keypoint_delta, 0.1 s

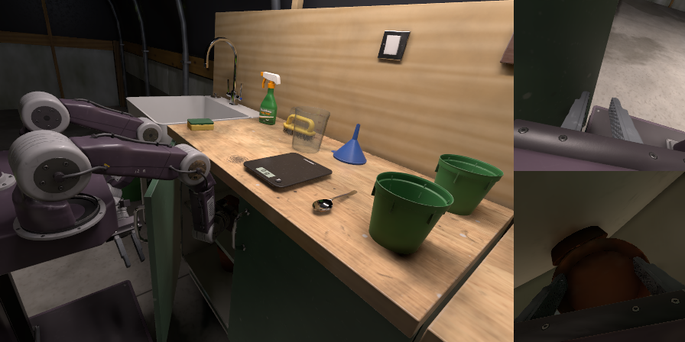R -17 606 914, 34 24 91, -86 -31 40, 105. L -330 670 657, 55 56 -62, -74 0 -67, 33. Camera 1196, 4 42 90, 99 -10 0

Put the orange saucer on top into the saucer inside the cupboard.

R487499474496509503489500501 L500500500500500500500500500
